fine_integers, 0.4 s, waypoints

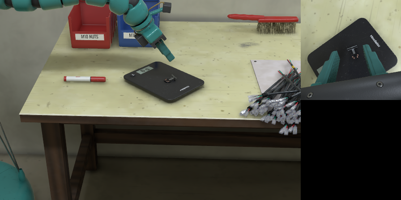R 803 -70 115, 53 22 -82, 39 -92 1, 45. Camera 805 -1392 731, -3 86 -51, 100 4 0
80310,-6971,11538,-28333,-5836,-8932,4540

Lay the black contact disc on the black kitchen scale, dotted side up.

80412,-7041,13639,-28294,-5820,-8897,4540
